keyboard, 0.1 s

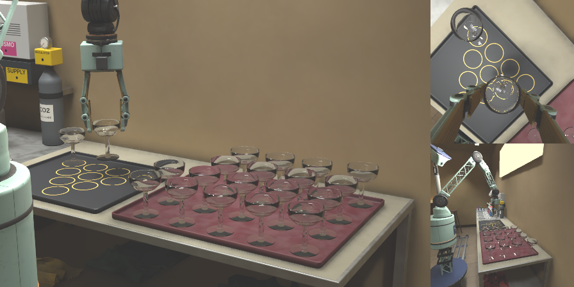R -321 504 2019, 2 100 -1, 100 -1 10, 83. Base. Camera 1459, 0 27 96, 100 -1 0

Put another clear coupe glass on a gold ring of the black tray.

> a23 f3 w10 x7
